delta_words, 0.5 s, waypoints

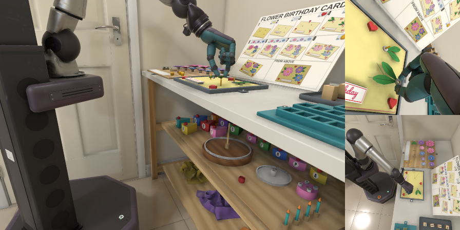R 158 68 639, 5 95 -30, 99 -2 13, 4, tips 15 32 124, 16 58 126, 7 44 70, -10 41 62, -21 40 57. Base. Camera 901, 0 31 95, 100 0 0

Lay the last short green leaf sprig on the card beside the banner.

R right 3 down 6 tipaway 17 ccw 1 tipleft 2 close 4t500503499i500497499m500500501r500500500l500500500 B500500500
